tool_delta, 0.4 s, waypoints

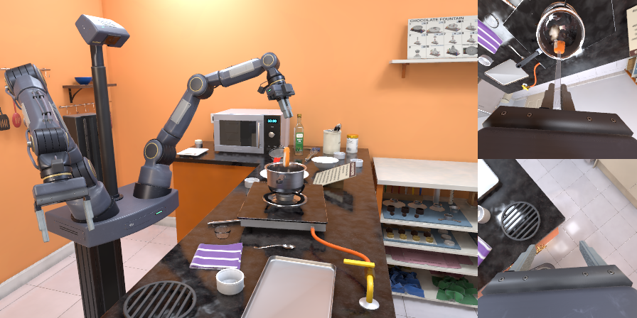R -410 359 770, 25 91 -34, -80 0 -60, 88. L 191 161 1378, 29 90 -33, 75 0 66, 12. Base. Camera 1430, 0 24 97, 100 1 0

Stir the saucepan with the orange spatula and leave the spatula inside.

R500500500 L531500563500500501488 B500500500
